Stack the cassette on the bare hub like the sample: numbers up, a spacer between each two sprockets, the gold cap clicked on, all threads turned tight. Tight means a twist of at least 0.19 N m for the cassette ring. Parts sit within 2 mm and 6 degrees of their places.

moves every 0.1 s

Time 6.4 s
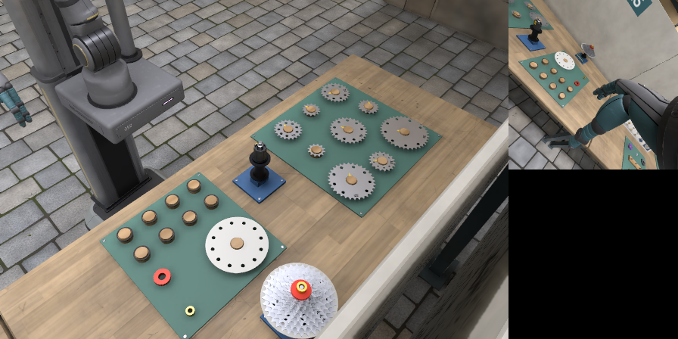C550 R378638405500600500576500435080t513490603i518589604m503590605e379593494

R501500499
B502503499
B509511497
B518522494
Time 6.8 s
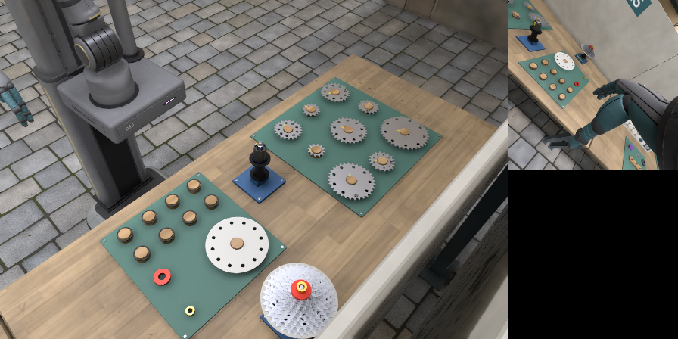C550 R380638405501600500575500434080t513490603i518589604m503590605e381593495

B526533491
B532541489
B537547487
B540550486
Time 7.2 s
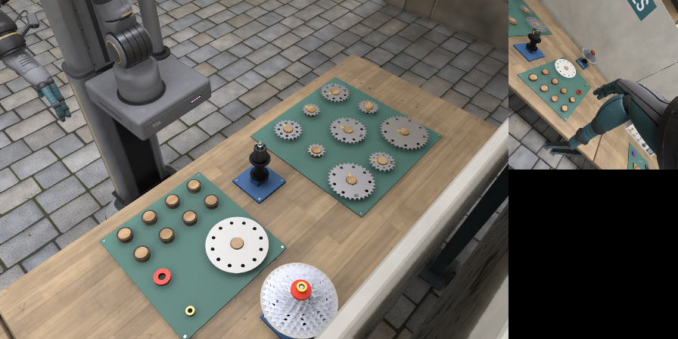C550 R400638410500600500573500432080t513490603i518589604m503590605e401593499

B540550486
B537547487
B533541488
B526534490
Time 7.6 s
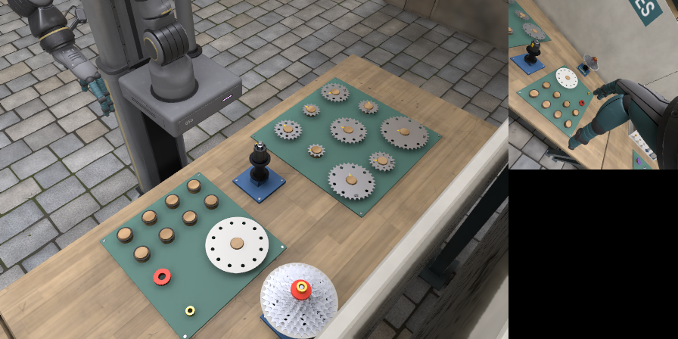C550 R421638414500600500570500429080t513490603i518589604m503590605e425593502

B519524493
B510513497
hold
hold
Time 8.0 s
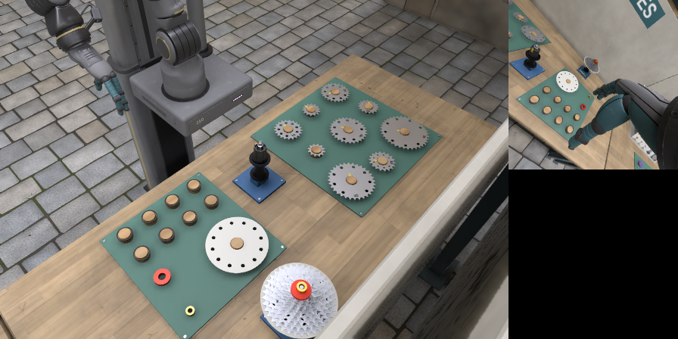C550 R426638414500600500570500428080t513490603i518589604m503590605e434593503

hold
hold
R502499499
R501492499501501501500t500506501i500494501m500494500
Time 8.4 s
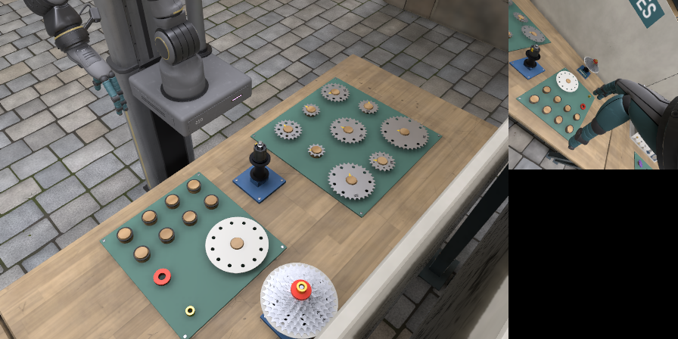C550 R425637414500600500570500428080t513490603i518589604m503590605e434593504

R501484498501504501500t500511501i500489501m500488500
R503474497503508502500t500511501i500488501m500488500
R506467494504512503500t500512500i500489500m500488500
R510466489506517505500t500506500i500498500m500496500
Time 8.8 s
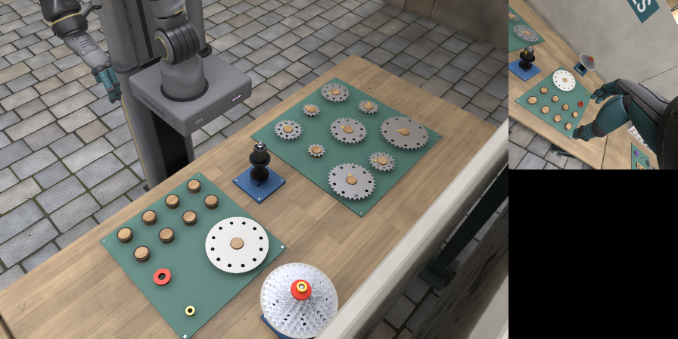C550 R426629414498600503563504422059t513503605i518575606m503575605e435593503

R515469484507520505500t500509500i500495500m500497500
R521479478508522505500t500502500i500499500m500498500
R525490474508523505500t500504500i500496500m500495500
R526502471509523504500i500496500m500495500
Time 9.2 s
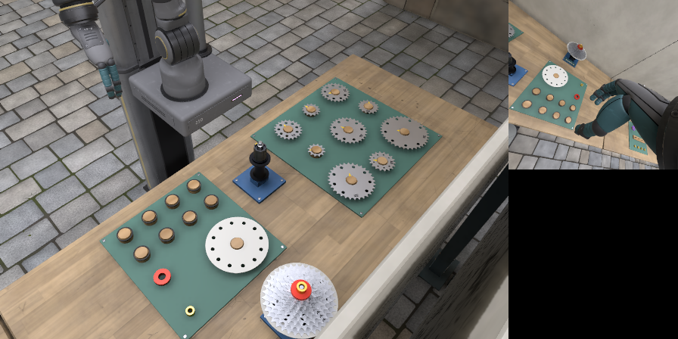C550 R432623407494599514541515410051t513508605i518572606m503572605e441592497

R526511471509523504500t501513499i500493500
R525517472509523503500t500501500i500499500
R524521474509523503500t500506500i500496500m500497500
R522523475509523502500t499495500i500501500m500499500
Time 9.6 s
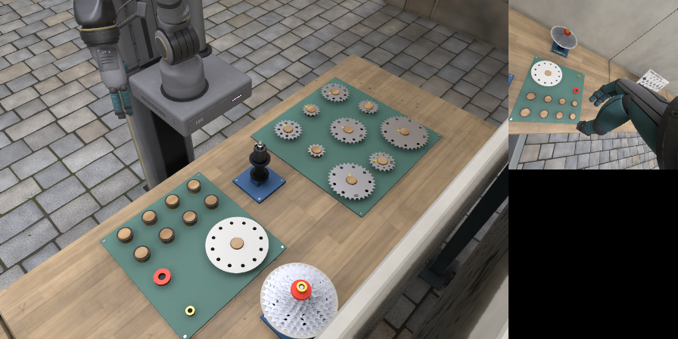C550 R440628399496597526516526405041t513514605i518568606m504568605e449592487

R521525476510523501500
R520526477510523500500m500501500
R519528477510523500500t500498500
R519529478509523499500
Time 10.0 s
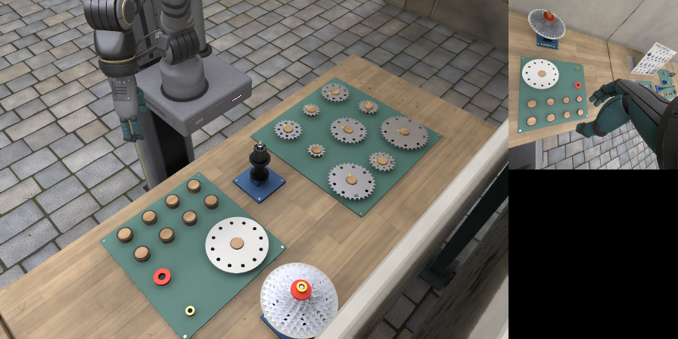C550 R447636392503593537491537407046t512510604i518569606m504569605e457596476

R518529479509522499500
R518529480509522498500
R517530480509523497500
R517531480509523496500
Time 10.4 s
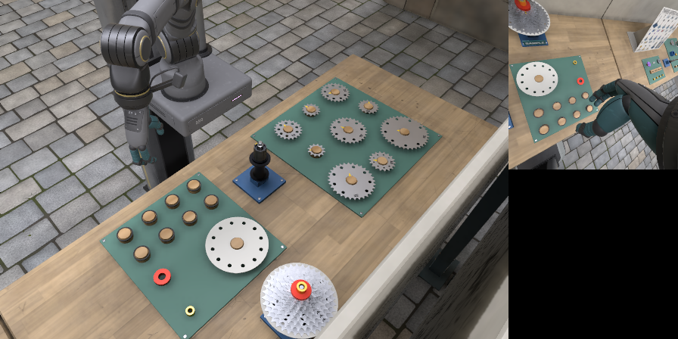C550 R453646385516588544469547417046t512510604i518569606m504569605e463602465

R516531481509523496500
R516531481509523495500
R515531482508523495500
R515532482508523494500
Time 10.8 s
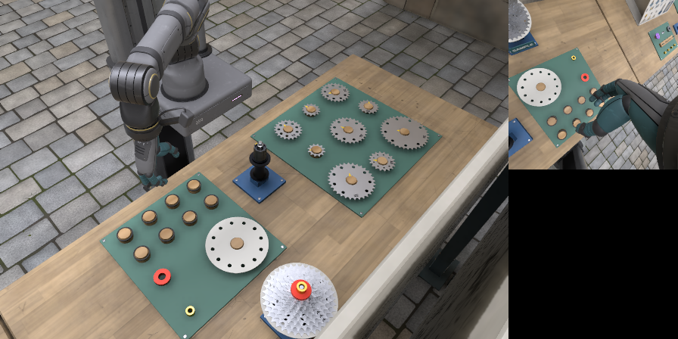C550 R459656379533583546452556433046t512510604i518569606m504569605e465610455

R515532483508523494500
R514532483507523493500
R514533484507523493500
R514533485506523492500
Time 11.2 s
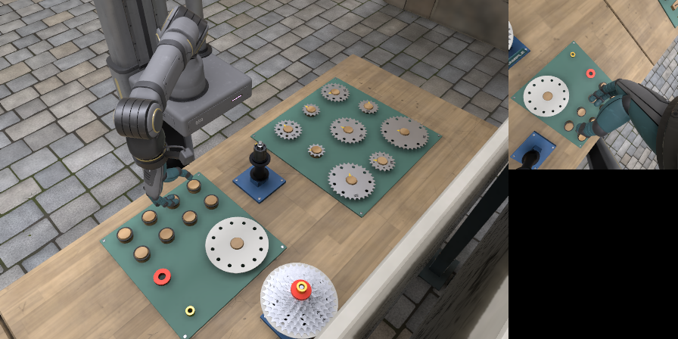C550 R464666373550576542442565452046t512510604i518569606m504569605e464619447

R513533485506523492500
R513533486505523491500
R513534486504523491500
R513534487504523491500
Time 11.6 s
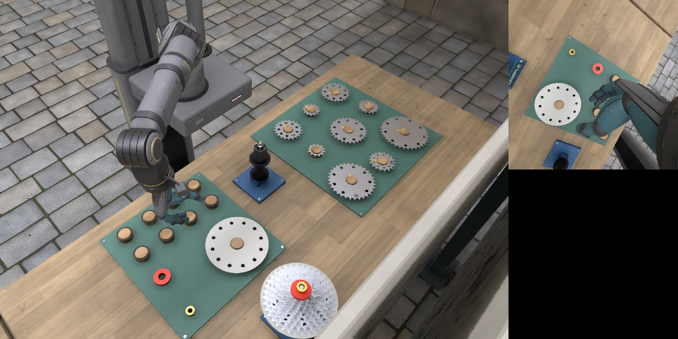C550 R469676369565569533439573469046t512510604i518569606m504569605e463625442

R512535488503522491500
R512537488503520492500
R511537489502517493500
R508533492501512495500
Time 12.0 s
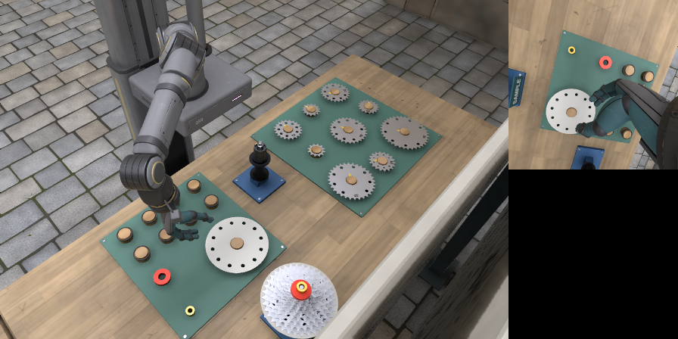C550 R473688365577561518441579486046t512510604i518569606m504569605e462630440

R505526495500508497500
R503516497
hold
hold
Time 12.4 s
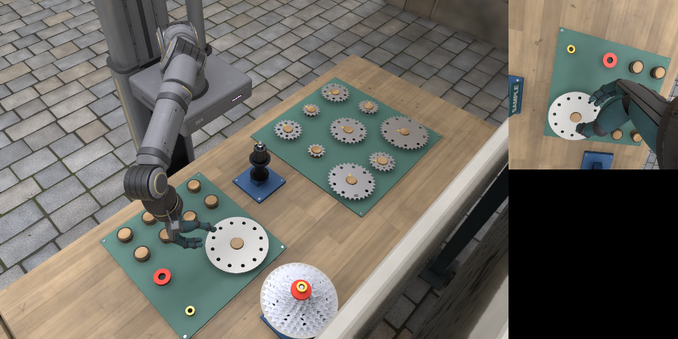C550 R474694363580559513442581490046t512510604i518569606m504569605e463632439

hold
hold
R500502500e504505500
R500508500e503511500
R500517500e502520500
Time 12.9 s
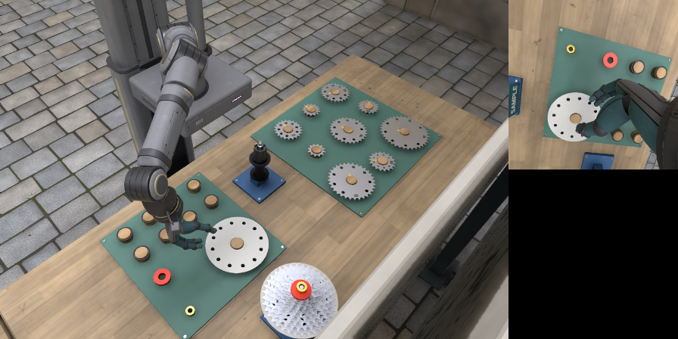C550 R474696363580559513442581490046t512510604i518569606m504569605e463634439

R500525500e500526500
R500529500e500529500
R500527500e500528500
R500520500e500522500
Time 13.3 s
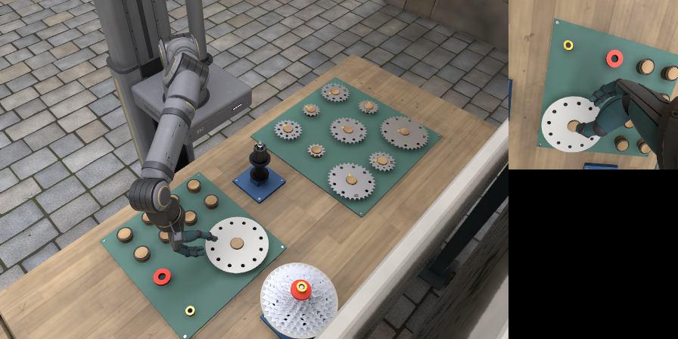C550 R474704363580559513442581490046t512510604i518569606m504569605e463643439

hold
hold
hold
hold
Rt502510500i500502500m500502500
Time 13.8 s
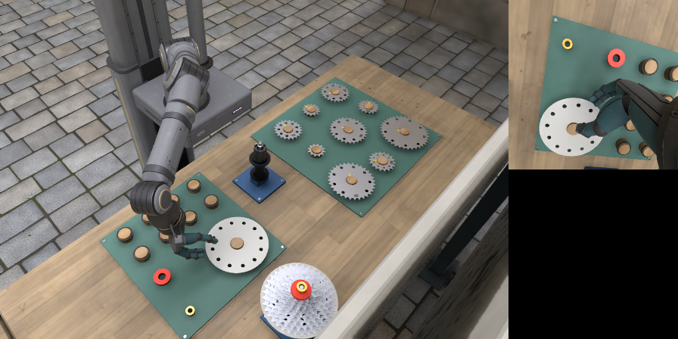C550 R474707363580559513442581490046t512510604i518569606m504569605e463646439

Rt501516501
Rt503526496
Rt504528493
Rt505528490
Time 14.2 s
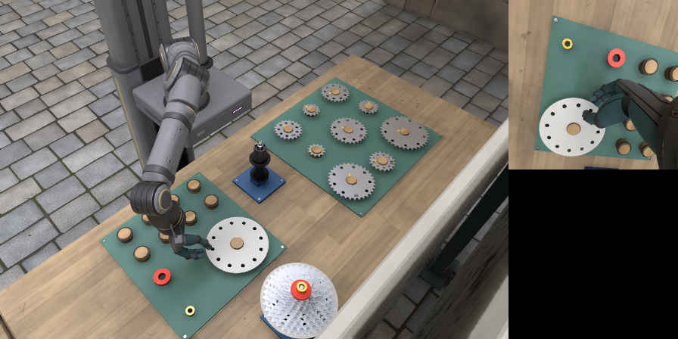C550 R474707363580559513442581490021t516537601i518570606m503571605e463646439

Rt504522490
hold
hold
hold
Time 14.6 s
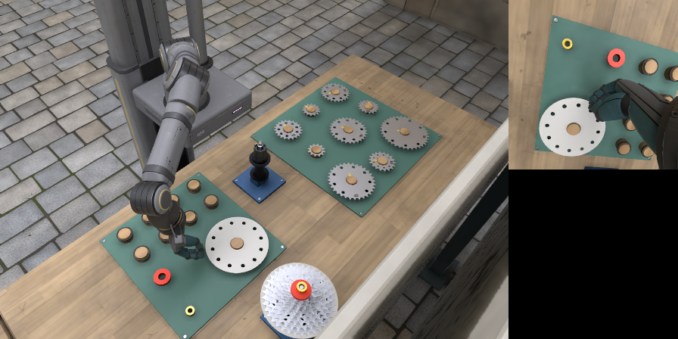C550 R474707363580559513442581490004t519554593i518570606m503571605e463646439

R502507497
R504514495t500501500
R505519496
R504519498
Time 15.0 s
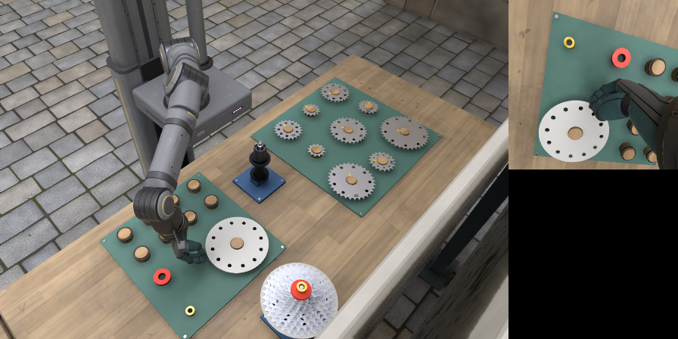C550 R475710362580559513442581490003t519555593i518570606m503571605e463648438

R504515501
R505510502
R508505504
R510502506501500499500
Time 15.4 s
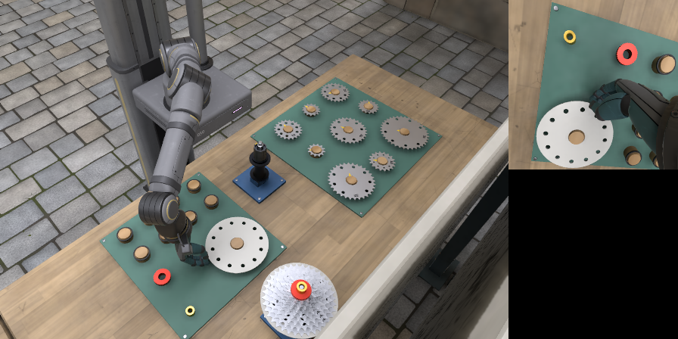C550 R477714362580559513442581490003t519555593i518570606m503571605e464649438

R511499507501500495500
R509498507502500489500
R507497506502500486500
R506497505503500484500
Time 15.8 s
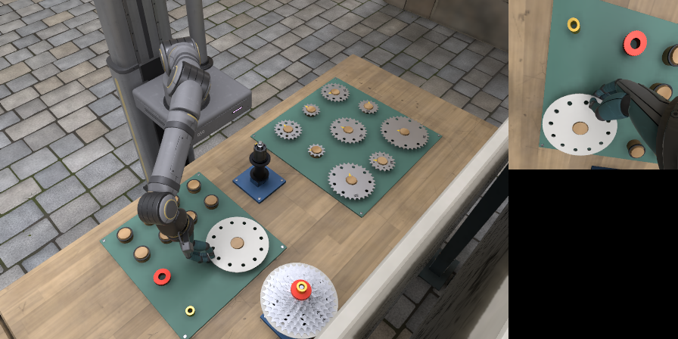C550 R481714365586549514451587492003t519555593i518571606m503571605e464648438

hold
R502499502
hold
R500499501500500499500
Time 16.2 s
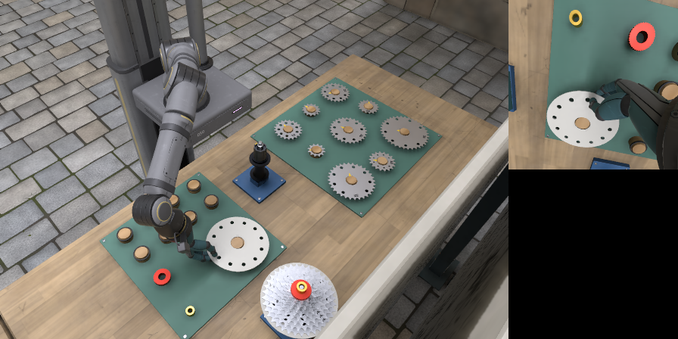C550 R482713365589543515458591493003t519555593i518571606m503571605e462648438

hold
hold
R500500500
Ri500489500m500490500
hold
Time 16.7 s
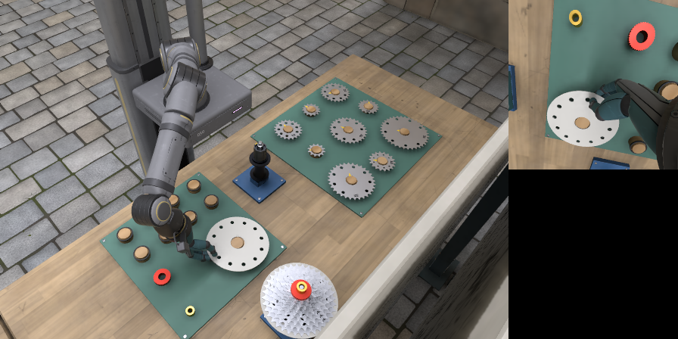C550 R481713365590542515459591493003t519555593i518570606m503571605e462648438

hold
Ri500493499m500495499
Rt499501498i500492498m500495499
Rt498503498i500490498m500494499
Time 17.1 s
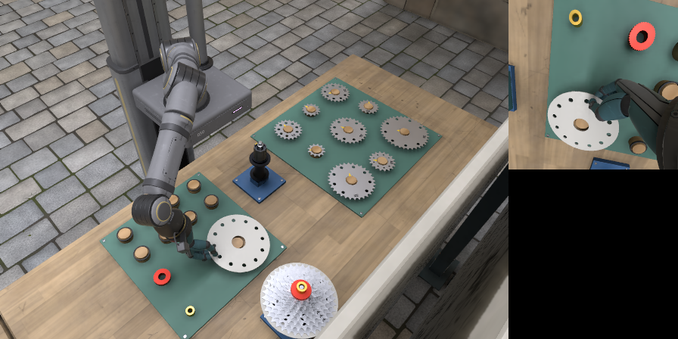C550 R481713365590542515458591493000t519554594i518561606m503561605e462648438

Rt498504496i500489497
Rt497505496
Rt497506497i499489497m500498499
hold
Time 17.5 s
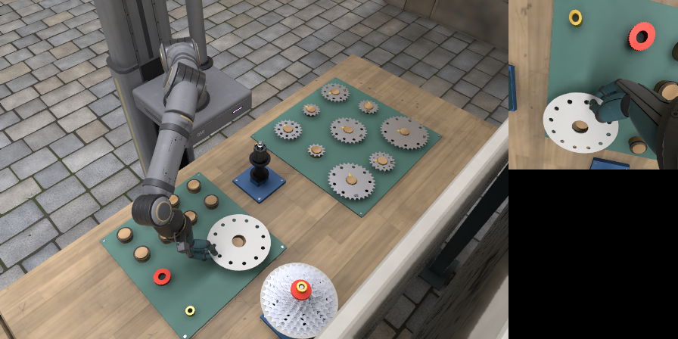C550 R481713365589542515458591493000t518553593i518559605m503560605e462648438

hold
hold
R500497500
R500493500
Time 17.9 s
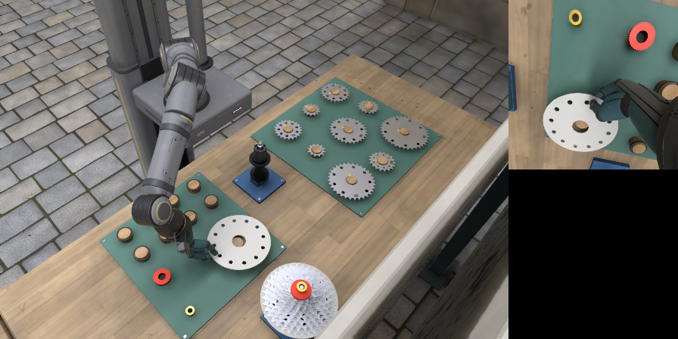C550 R481713365589542515458591493000t516554594i517560605m503561606e462648438

R500488500501500497500
R499485500501500494500
R498482500501500492500
R498481500501500491500
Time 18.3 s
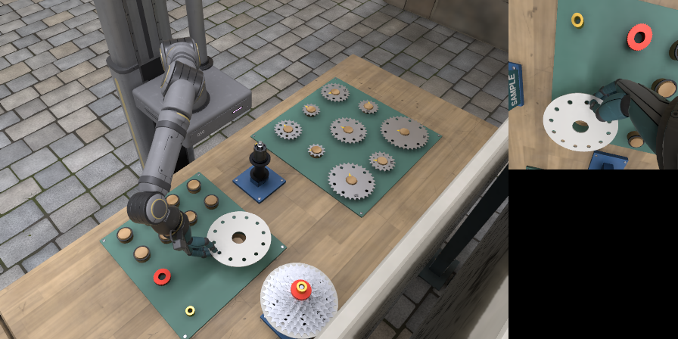C550 R481709365591538515463593494000t516554594i517560605m503561606e460647438

R499485499
R500491500501500496500
hold
hold
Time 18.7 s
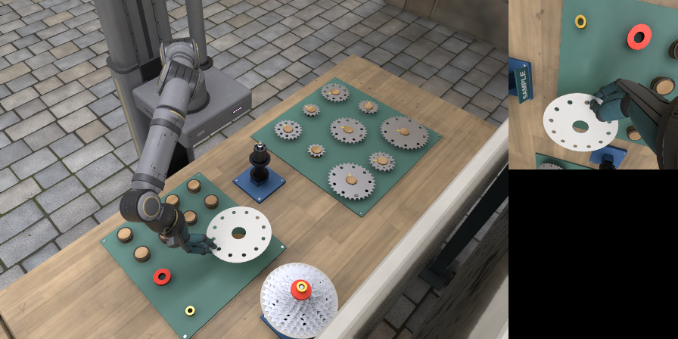C550 R481705365593532515468595495000t516554594i517560605m503561606e458646438

hold
R500493500
R500484501
R502471506500500501500
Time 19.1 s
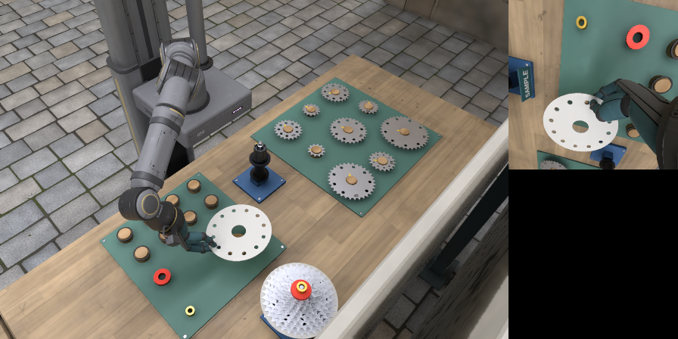C550 R481702365593532515468595495000t516554594i517560605m503561606e458646438

R504462513
R507454524501499502500
R510451534501499502500
R512452544501498503500e517450541
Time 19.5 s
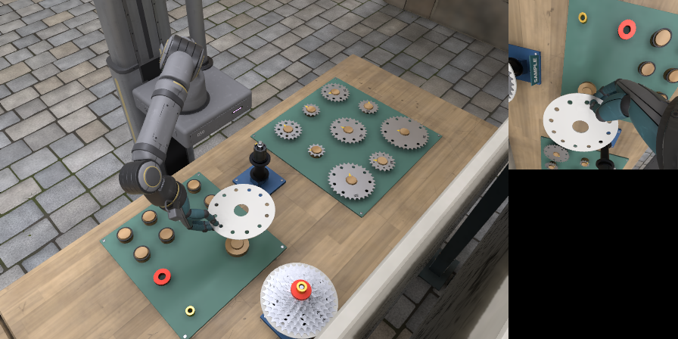C550 R483688373593534516466594495000t516554594i517560605m503561606e461634444

R514456552e516449548
R516462557501498503500e511452554
R517468561
R517475563502499503500
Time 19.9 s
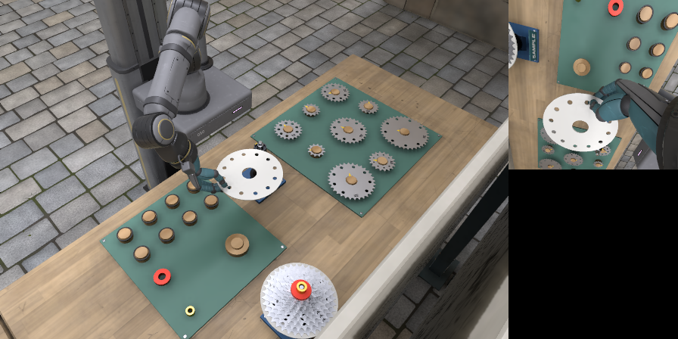C550 R489676392591537517464593495000t516554594i517560605m503561606e465618461

R517481565502498503500
R516490562
R515499556501498502500
R512510543501499502500
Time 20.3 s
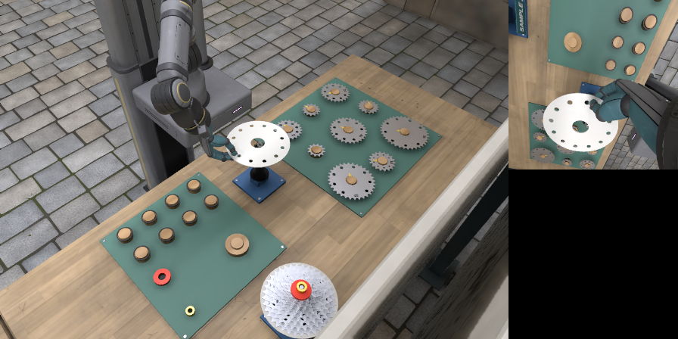C550 R494673411590539518461592496000t516554594i517560605m503561606e459607480

R509517530
R505521516501499501500
R502520507
R501518502
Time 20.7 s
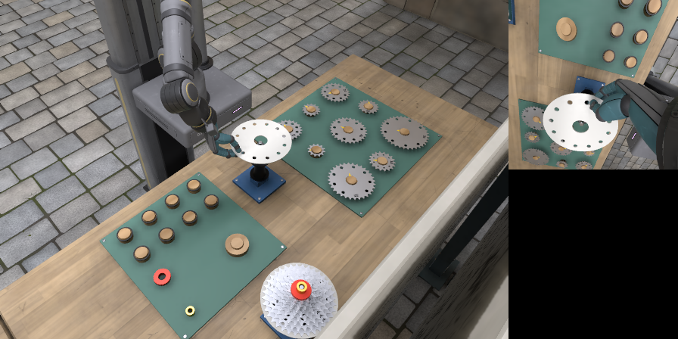C550 R495679417590540519460592496000t516554594i517560605m503561606e456606484

R500515500
R500511500
hold
hold
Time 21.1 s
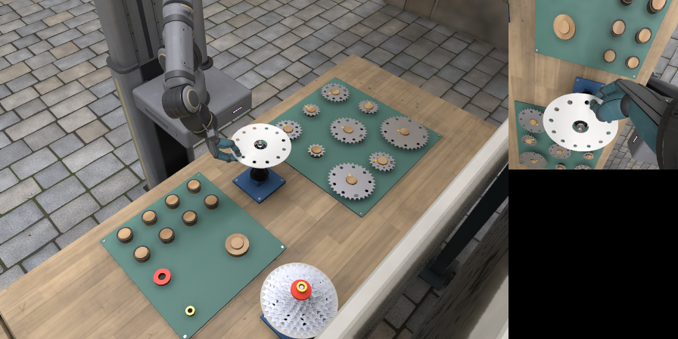C550 R495682417590540519460592496000t516554594i517560605m503561606e458606483

R500500499
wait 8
R500501500
R499502500
hold
R499503500
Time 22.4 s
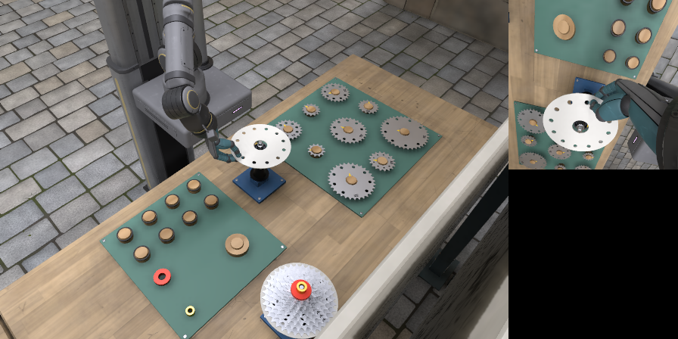C550 R495683417590540519460592496000t516554594i517560605m503561606e458606483

R500503500
R500504499
R500505499
R500506499
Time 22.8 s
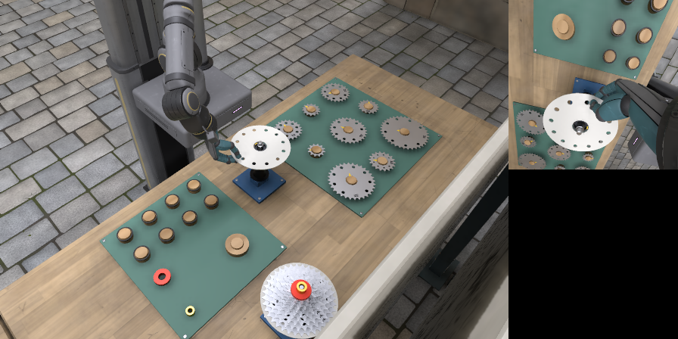C550 R495684417590540519460592496000t516554594i517560605m503561606e458606482

R500510500
R500514500
R500517500
R500518499
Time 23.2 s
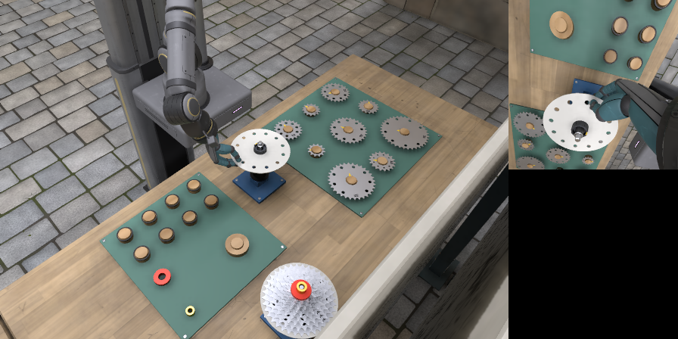C550 R495688417590540519460592496000t516554594i517560605m503561606e460607480

R500516499
R500513499
R500509500
hold
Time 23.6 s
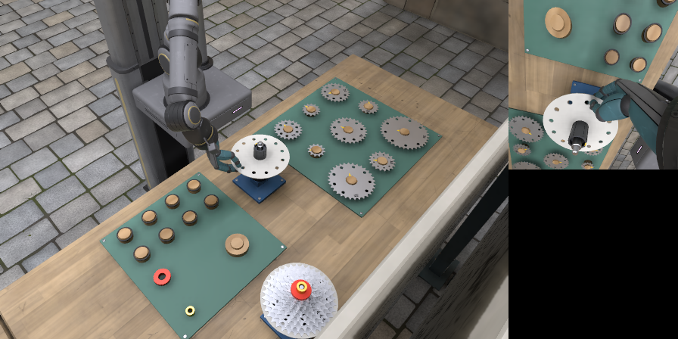C550 R495692417590540519460592496000t516554594i517560605m503561606e462608478

hold
hold
hold
Rt495480510i502500501m501500500
